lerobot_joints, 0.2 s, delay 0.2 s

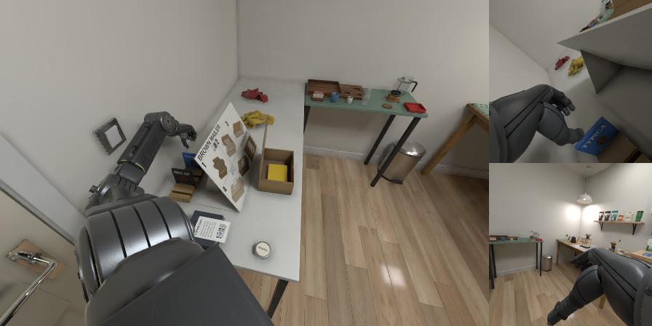R joints -35 43 33 131 69 -38 25, 416 -326 265, 42 55 -72, 91 -24 34, 81, tips 13 -10 103, 18 89 104, 3 90 105, -11 90 102, -24 88 86. L joints -18 54 49 70 59 -56 -16, 337 743 183, 10 6 -99, -85 -52 -12, 33, tips 12 -17 104, 18 -62 105, 3 -62 105, -10 -62 102, -23 -64 92. Torso joints 820. Base. Head 52 43. Camera 102 67 696, 45 58 -68, 79 -61 0
{"right_j1.pos": -34.6, "right_j2.pos": 43.0, "right_j3.pos": 33.0, "right_j4.pos": 131.1, "right_j5.pos": 68.9, "right_j6.pos": -38.4, "right_j7.pos": 25.3, "right_grip.pos": 100, "right_thumb_x.pos": 12.5, "right_thumb_y.pos": -10.5, "right_thumb_z.pos": 103.3, "right_index_x.pos": 17.7, "right_index_y.pos": 89.1, "right_index_z.pos": 104.2, "right_middle_x.pos": 3.4, "right_middle_y.pos": 89.7, "right_middle_z.pos": 105.2, "right_ring_x.pos": -10.5, "right_ring_y.pos": 90.1, "right_ring_z.pos": 102.1, "right_little_x.pos": -23.6, "right_little_y.pos": 88.0, "right_little_z.pos": 85.7, "left_j1.pos": -18.0, "left_j2.pos": 54.2, "left_j3.pos": 48.7, "left_j4.pos": 69.6, "left_j5.pos": 59.5, "left_j6.pos": -56.4, "left_j7.pos": -15.7, "left_grip.pos": 40, "left_thumb_x.pos": 12.4, "left_thumb_y.pos": -16.6, "left_thumb_z.pos": 104.3, "left_index_x.pos": 17.8, "left_index_y.pos": -61.8, "left_index_z.pos": 104.9, "left_middle_x.pos": 3.3, "left_middle_y.pos": -61.8, "left_middle_z.pos": 105.2, "left_ring_x.pos": -10.0, "left_ring_y.pos": -61.6, "left_ring_z.pos": 102.2, "left_little_x.pos": -23.2, "left_little_y.pos": -63.6, "left_little_z.pos": 92.1, "t1.pos": 819.9, "forward.pos": 0.0, "left.pos": 0.0, "turn_left.pos": 0.0, "pan.pos": 52.1, "tilt.pos": 42.9}

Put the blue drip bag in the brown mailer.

{"right_j1.pos": -34.6, "right_j2.pos": 43.0, "right_j3.pos": 33.1, "right_j4.pos": 131.1, "right_j5.pos": 68.9, "right_j6.pos": -38.4, "right_j7.pos": 25.2, "right_grip.pos": 100, "right_thumb_x.pos": 12.5, "right_thumb_y.pos": -10.3, "right_thumb_z.pos": 103.3, "right_index_x.pos": 17.8, "right_index_y.pos": 89.0, "right_index_z.pos": 104.3, "right_middle_x.pos": 3.3, "right_middle_y.pos": 89.6, "right_middle_z.pos": 105.3, "right_ring_x.pos": -10.6, "right_ring_y.pos": 89.9, "right_ring_z.pos": 102.2, "right_little_x.pos": -23.6, "right_little_y.pos": 87.8, "right_little_z.pos": 85.8, "left_j1.pos": -13.0, "left_j2.pos": 55.0, "left_j3.pos": 41.5, "left_j4.pos": 61.4, "left_j5.pos": 60.5, "left_j6.pos": -54.4, "left_j7.pos": -18.7, "left_grip.pos": 40, "left_thumb_x.pos": 12.6, "left_thumb_y.pos": -16.5, "left_thumb_z.pos": 104.8, "left_index_x.pos": 17.8, "left_index_y.pos": -61.7, "left_index_z.pos": 104.9, "left_middle_x.pos": 2.8, "left_middle_y.pos": -61.2, "left_middle_z.pos": 105.1, "left_ring_x.pos": -10.0, "left_ring_y.pos": -61.7, "left_ring_z.pos": 102.1, "left_little_x.pos": -23.2, "left_little_y.pos": -63.3, "left_little_z.pos": 91.9, "t1.pos": 819.9, "forward.pos": 0.0, "left.pos": 0.0, "turn_left.pos": 0.0, "pan.pos": 52.0, "tilt.pos": 42.9}
